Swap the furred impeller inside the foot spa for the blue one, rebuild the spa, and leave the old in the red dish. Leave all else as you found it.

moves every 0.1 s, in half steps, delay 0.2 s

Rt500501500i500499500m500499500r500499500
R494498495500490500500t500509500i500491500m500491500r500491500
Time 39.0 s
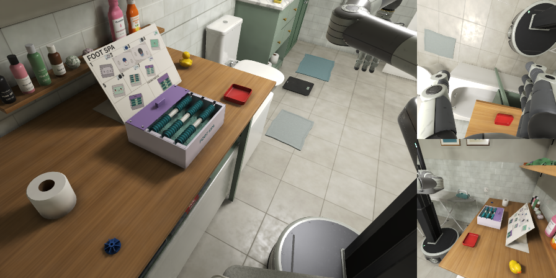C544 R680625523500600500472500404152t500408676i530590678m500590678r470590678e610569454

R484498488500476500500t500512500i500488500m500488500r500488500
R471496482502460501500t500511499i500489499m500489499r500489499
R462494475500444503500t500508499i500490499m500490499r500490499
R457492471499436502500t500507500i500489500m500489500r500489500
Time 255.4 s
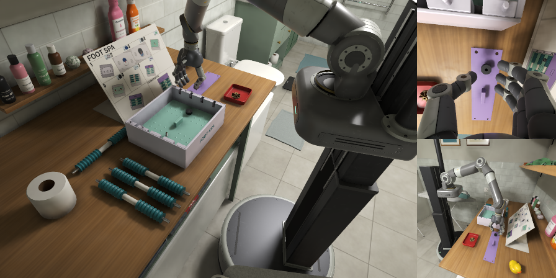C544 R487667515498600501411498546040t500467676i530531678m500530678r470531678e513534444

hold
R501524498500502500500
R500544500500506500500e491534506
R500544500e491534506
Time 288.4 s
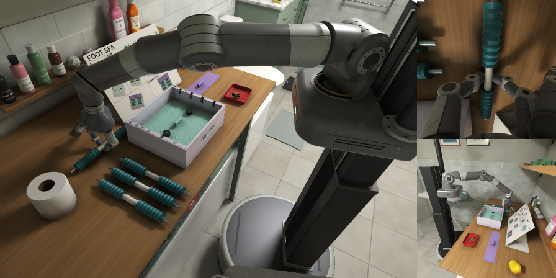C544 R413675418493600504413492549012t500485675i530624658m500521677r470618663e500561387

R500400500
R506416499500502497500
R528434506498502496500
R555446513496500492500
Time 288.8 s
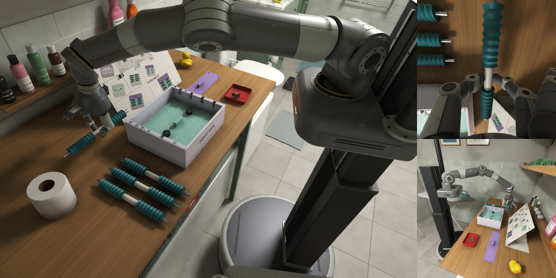C544 R413655419492600504413491549012t500486675i530624658m500521677r470618663e503547384

R583452518494498488500
R604460524493498485500
R614468526492500484500e532432496
R617474526492500484500
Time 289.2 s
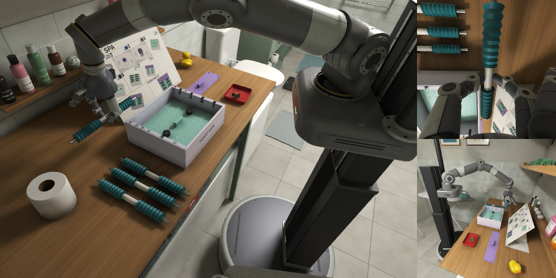C544 R427641422498600501413498549012t500486675i530624658m500521677r470618663e510528382

R619480527493500482500
R618484529493500482500
R618488529492500484500
R619492527493500482500e522464514
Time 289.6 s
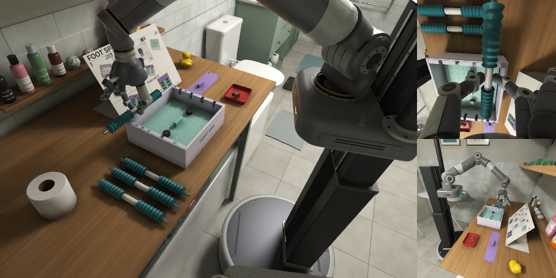C544 R450636427507600496413508549012t500486675i530624658m500521677r470618663e516517383

R620498528493500482500e517472515
R618506529493498482500e513476519
R607516526492498484500e505488521
R592524523492500487500
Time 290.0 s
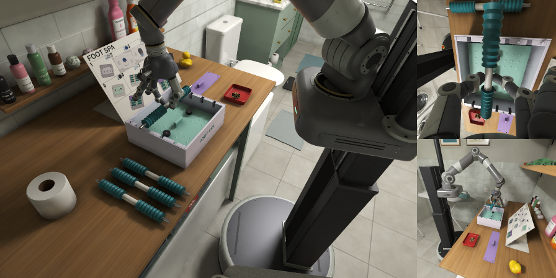C544 R480635433519598489415522548012t500486675i530624658m500521677r470618663e523506387

R561538515495500489500
R530548507
R510552503
R503550500
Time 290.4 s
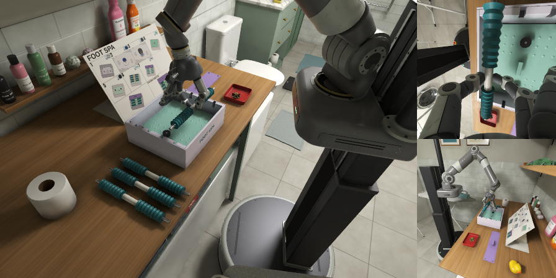C544 R496640437526595485417530546012t500486675i530624658m500521677r470618663e521506391

R500530500
hold
hold
hold
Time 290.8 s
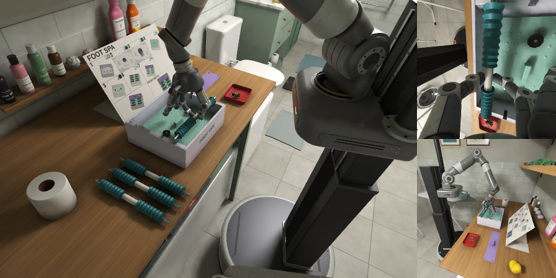C544 R497650437527595485417531546012t500486675i530624658m500521677r470618663e517512392

R502510501
R502520501
R502528501
R500532500
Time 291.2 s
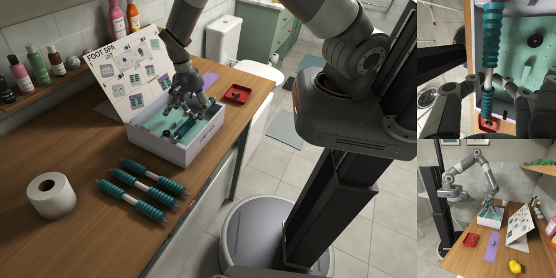C544 R498652437527595485417531546012t500486675i530624658m500521677r470618663e516513392

R500530500
R500522500e490518497
R500510500
hold
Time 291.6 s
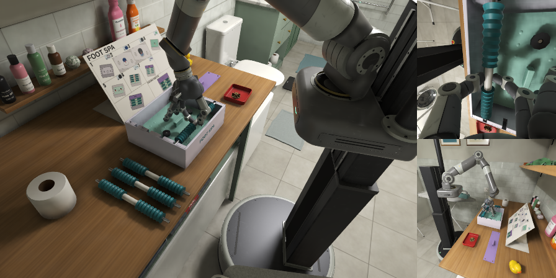C544 R498658437527595485417531546012t500486675i530624657m500521677r470618663e513517393

hold
hold
Rt500493499i500503497m500504499r500503497
Rt500495498
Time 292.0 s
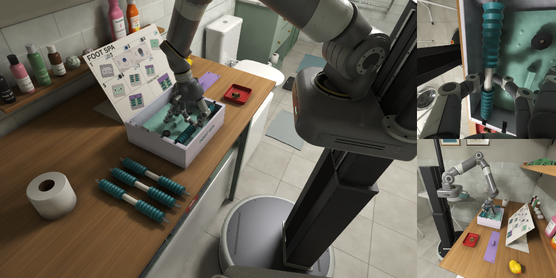C544 R498659437527595485417531546012t500486675i530624657m500521677r470618663e512518393

Rt500495498m500504499
Rt500494500m500505500r500506494
Rt500497501m500506501r500506495
Rt500498502
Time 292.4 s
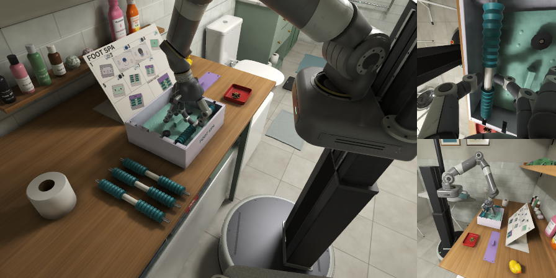C544 R498659437527595485417531546021t500481673i530624657m500525676r470620660e513518393

Rt500500502m500503501
Ri500503497m500501501
Rr500501499
Rr500502498
Ri500503497
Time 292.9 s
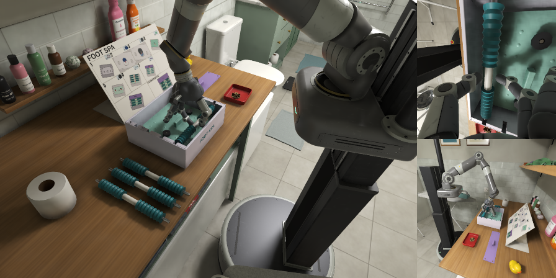C544 R498659437527595485417531546028t500479676i530625657m500531678r470627655e513518393

hold
R500496500t500494500i500501499m500494500r500498502
R500470500
R500440500
R500424500i500501499
R500424497500498500500
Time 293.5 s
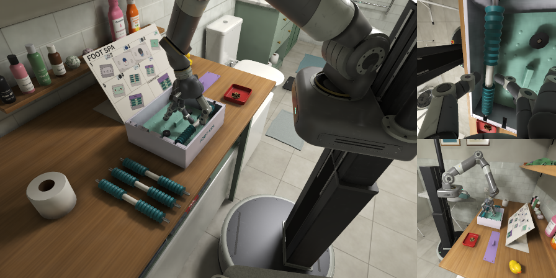C544 R497654438527595485417531546028t500475676i530624657m500526678r470626656e514516393

R490442483500486503500
R478462466502472504500e530474465
R466478445504454508500e529480454
R453488431503442512500e534478453
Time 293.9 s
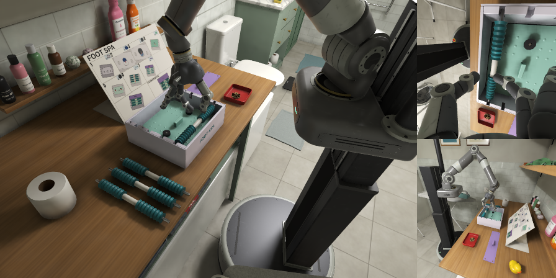C544 R496640435525596488413528540028t500473676i530624658m500525678r470625656e523505390

R451498425502436514500
R451504427501434516500
R450510426498434516500
R451514425495436516500
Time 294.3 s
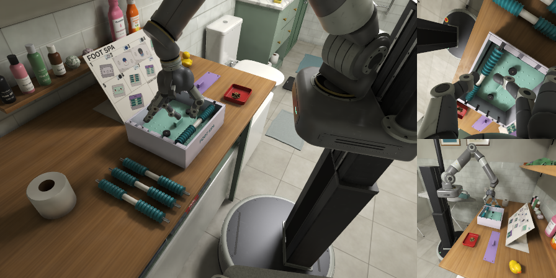C544 R486638420519598500402519498028t500473676i530624658m500525678r470625657e529501381

R451520427494436518500
R450528429493436517500
R450538429489436515500e480514510
R451550432488438513500
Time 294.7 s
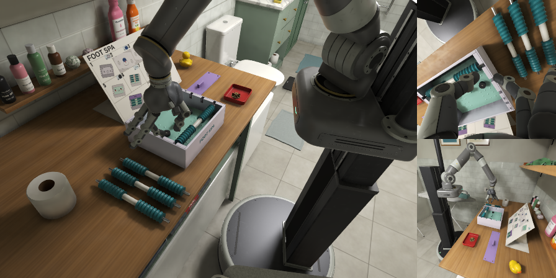C544 R473643402504600503417505444028t500473676i530624658m500525678r470625657e532499379

R458568439487444511500
R465582452489456509500
R480578473494474505500
R494562491
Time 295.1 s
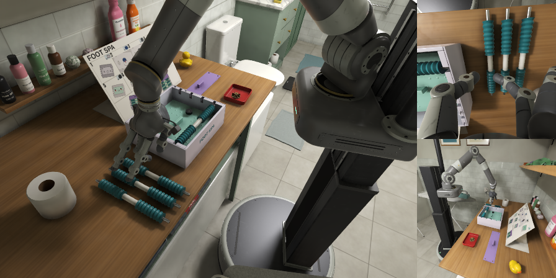C544 R464655389498600496445495417028t500473676i530624658m500525678r470625657e525505381

R500534500498500503500
hold
hold
hold
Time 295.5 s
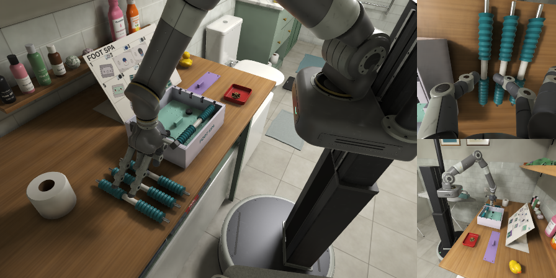C544 R462666387496600494452493413028t500473676i530624658m500525678r470625657e517513384

R500528500
R500554500
R500556500
R499538502e483530500
